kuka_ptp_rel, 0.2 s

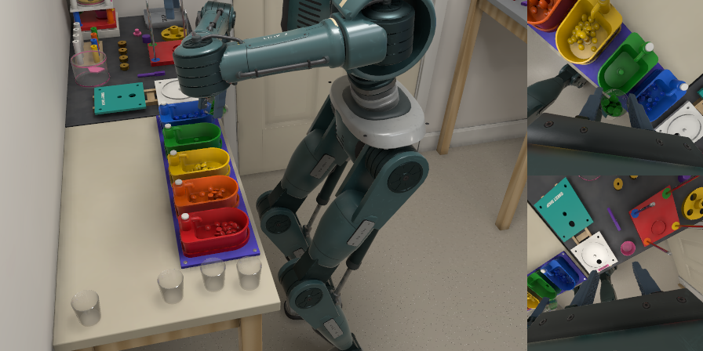R joints 105 84 -100 120 -86 94 -127, 354 -378 209, 0 0 -100, -30 -95 0, 60. L joints 84 1 -100 108 74 -91 139, 317 -54 101, 16 10 -98, 50 -86 -1, 44. Torso joints 409. Base. Camera 456 1056 801, -18 -76 -63, -97 23 0

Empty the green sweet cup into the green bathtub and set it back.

R: PTP_REL {A1 -0.01, A2 0.06, A3 -0.01, A4 -0.02, A5 -0.01, A6 -0.03, A7 -0.07}
L: PTP_REL {A1 -0.27, A2 -0.06, A3 -0.20, A4 -0.11, A5 -0.39, A6 0.38, A7 -0.17}
L: GRIP(41.6)
